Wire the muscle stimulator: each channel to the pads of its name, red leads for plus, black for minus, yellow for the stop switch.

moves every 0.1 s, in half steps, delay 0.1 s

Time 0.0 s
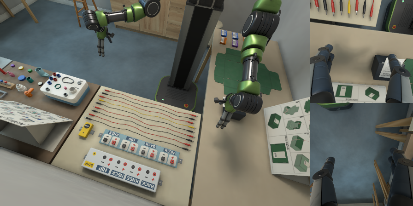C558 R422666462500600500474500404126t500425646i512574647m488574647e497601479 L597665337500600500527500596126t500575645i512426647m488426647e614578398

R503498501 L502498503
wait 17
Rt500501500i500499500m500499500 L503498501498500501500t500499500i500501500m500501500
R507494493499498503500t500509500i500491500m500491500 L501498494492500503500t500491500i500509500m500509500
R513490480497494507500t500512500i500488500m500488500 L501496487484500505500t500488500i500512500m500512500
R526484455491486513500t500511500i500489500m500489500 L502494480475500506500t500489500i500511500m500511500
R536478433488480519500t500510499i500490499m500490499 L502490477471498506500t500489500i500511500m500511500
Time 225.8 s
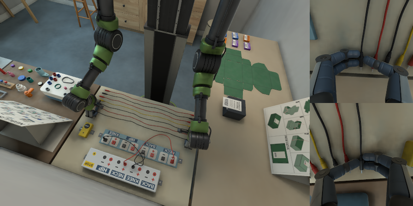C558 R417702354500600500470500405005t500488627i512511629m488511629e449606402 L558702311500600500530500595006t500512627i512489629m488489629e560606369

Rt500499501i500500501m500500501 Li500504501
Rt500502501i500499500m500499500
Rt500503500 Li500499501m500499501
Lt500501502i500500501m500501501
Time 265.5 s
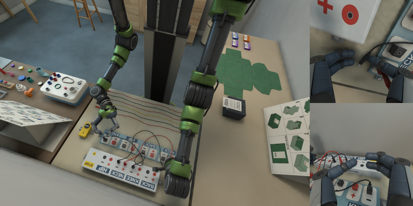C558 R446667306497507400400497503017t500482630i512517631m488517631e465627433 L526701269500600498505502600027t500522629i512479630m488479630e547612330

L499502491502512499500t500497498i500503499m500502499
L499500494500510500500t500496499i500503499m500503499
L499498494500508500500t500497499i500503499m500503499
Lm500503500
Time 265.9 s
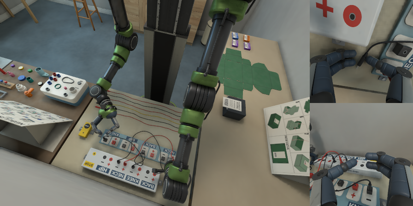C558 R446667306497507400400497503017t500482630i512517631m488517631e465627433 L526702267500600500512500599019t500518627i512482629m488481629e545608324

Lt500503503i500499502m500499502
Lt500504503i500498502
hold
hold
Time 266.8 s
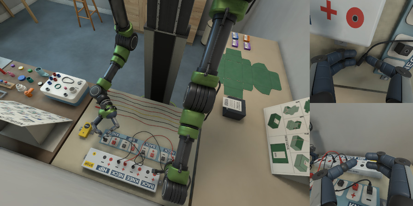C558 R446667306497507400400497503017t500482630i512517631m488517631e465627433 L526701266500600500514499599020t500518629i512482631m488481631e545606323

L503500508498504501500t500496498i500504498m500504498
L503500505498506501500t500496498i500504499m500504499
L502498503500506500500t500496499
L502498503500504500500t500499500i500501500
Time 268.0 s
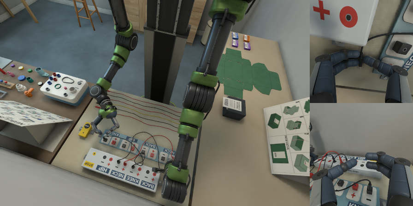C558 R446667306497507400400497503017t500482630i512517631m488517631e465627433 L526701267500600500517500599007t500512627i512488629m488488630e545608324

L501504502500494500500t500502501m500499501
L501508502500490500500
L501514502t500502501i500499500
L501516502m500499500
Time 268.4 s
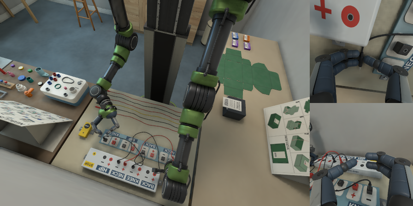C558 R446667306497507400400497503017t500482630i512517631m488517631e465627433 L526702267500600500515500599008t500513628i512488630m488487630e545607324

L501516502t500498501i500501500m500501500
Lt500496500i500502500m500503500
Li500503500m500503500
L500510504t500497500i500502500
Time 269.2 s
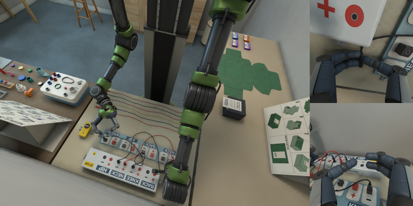C558 R446667306497507400400497503017t500482630i512517631m488517631e465627432 L526702266500600500512500599004t500510626i512490629m488489629e545606323

hold
L501498506
L500494504
L500486504t500498499i500503499m500503499
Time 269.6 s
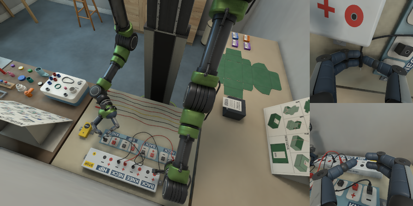C558 R446667306497507400400497503017t500482630i512517631m488517631e465627433 L526702267500600500512500599004t500510627i512489629m488489629e545607324

L499482503t500498499i500502499
Lt500499500i500501500m500502499
hold
Lt500498500i500501500
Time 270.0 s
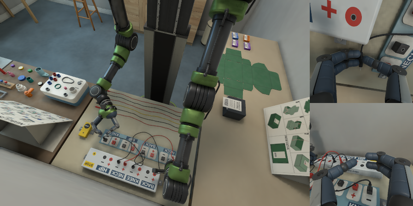C558 R446667306497507400400497503017t500482630i512517631m488517631e465627433 L526700267500600500512500599004t500510627i512490629m488489630e545609325

hold
L501498502
R499494503 L501494502i500502499
R499482503e499484498 L501480502e500484500
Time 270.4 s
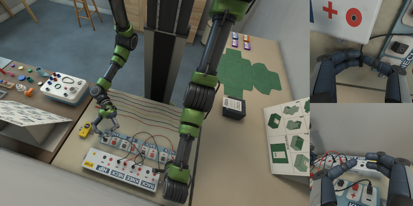C558 R446667306497507400400497503017t500482630i512517631m488517631e465627433 L526700267500600500512500599004t500511628i512489630m488489630e545609325

R499462503e499466498 L501462502e501468502
R501444502e500452500 L499444503t500497498e502454503
R501438502e500448500 L500438504500498500500m500502500e502452503
R501442502e499448498 L500442504e501450502
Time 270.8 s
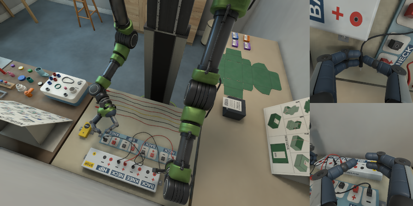C558 R446662306497507400400497503017t500482630i512517631m488517631e465623433 L526694267500600500512500599004t500510628i512490630m488489630e546605326

R501448502e498450497 L501448502e501446497
R501460502e497450495 L501458502m500503499e498442489
Re496464493 Le498454489
hold
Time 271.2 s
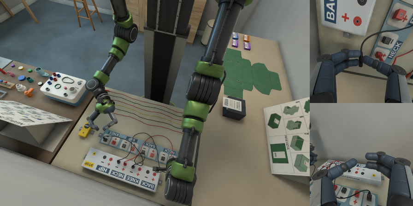C558 R446653306497507400400497503017t500482630i512517631m488517631e465614433 L526686267500600500512500599004t500510628i512490630m488489630e546597326

hold
hold
R499496503 Lt500498499
Li500502500
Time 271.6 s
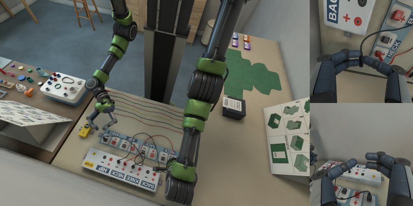C558 R446651306497507400400497503017t500482630i512517631m488517631e465612433 L526684267500600500512500599003t500510627i512490630m488489630e546593326

L501496502498500501500t500497498i500503499m500504498
L501494502495498503500t500492495i500506497m500507496
L502490503491496508500t500487491i500510494m500511493
L501482506482492513500i500511494m500511493
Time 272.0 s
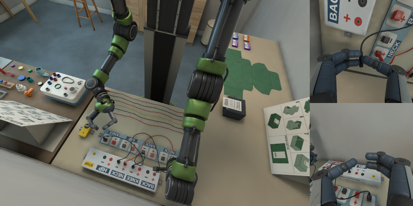C558 R446651306497507400400497503017t500482630i512517631m488517631e465612433 L526684267500600499511501599002t500509627i512490630m488490630e546594327

R501498502 L501474506476490518500m500512493
L501470509472486522500i500512493
L502472511471482525500
L500476514472478527500t500488492i500512492m500512493
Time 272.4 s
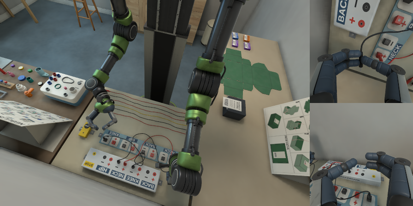C558 R446651306497507400400497503017t500482630i512517631m488517631e465612433 L526680267491599487505513599000t500508626i512491630m488490630e551603339

L498480515476476529500
L495482518477474531500t500489493i500512493
L495484518478474533500
L496484519477474531500
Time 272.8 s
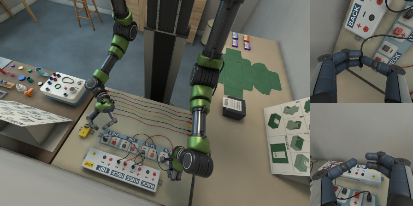C558 R446651306497507400400497503017t500482630i512517631m488517631e465612433 L525677269479594472491526596000t500508626i512491630m488490630e556609353

L496484519480474532500
L496484519480474532500
L493484519480474532500
L493484519477474531500
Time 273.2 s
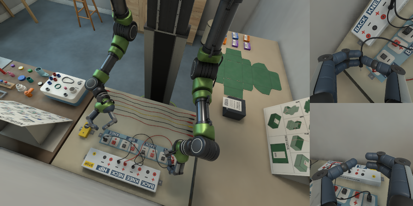C558 R446651306497507400400497503017t500482630i512517631m488517631e465612432 L524674271468584457470534589000t500508626i512491630m488490630e560613366

L495484518477476531500
L496488519477474531500
L496490519478474533500
L494496520477474531500
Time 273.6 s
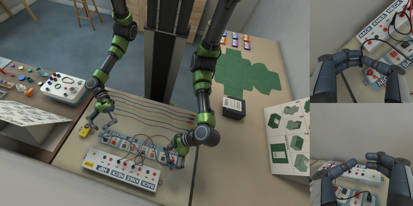C558 R446651306497507400400497503017t500482630i512517631m488517631e465612432 L523671274461569440448538577000t500508626i512491630m488491630e561614379

L493500519477474531500i500512492
L493504519479472530500t500489494
L493506519479472530500
L494506520477472531500
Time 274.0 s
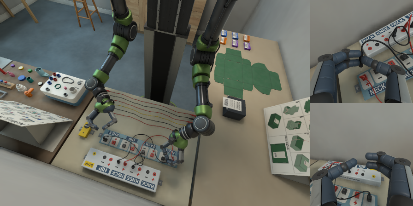C558 R446651306497507400400497503017t500482630i512517631m488517631e465612432 L521671276460553425430535562000t500508626i512491630m488491630e562614391

L494506520477474531500
L494506520477474531500t500488493i500513491m500513492
L494506520476472529500t500489493i500512491m500512492
L493508519476472529500
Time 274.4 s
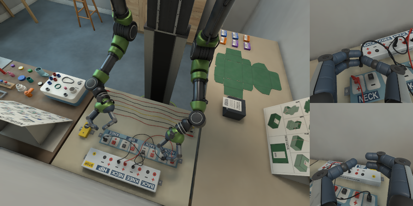C558 R446651306497507400400497503017t500482630i512517631m488517631e465612432 L520671279465535413416528546000t500508627i512491630m488491630e563613398

L493510519479472530500
L495518515479474530500
L497530511478474528500t500488492i500512493m500512493
L500544507478476525500
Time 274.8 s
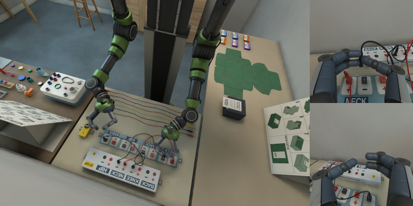C558 R446651306497507400400497503017t500482630i512517631m488517631e465612432 L519673282475518405405517528000t500508627i512491630m488491630e566612400

L502552503481478522500
L503548501486484516500
L504538500492490510500
L503520501
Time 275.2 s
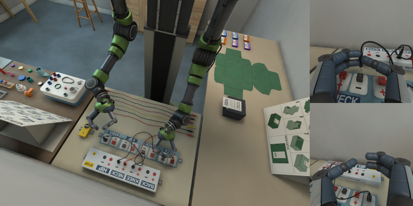C558 R446651306497507400400497503017t500482630i512517631m488517631e465612432 L519681283486504401401506514000t500508627i512491630m488491630e565614391

hold
hold
hold
L501502509494500499500
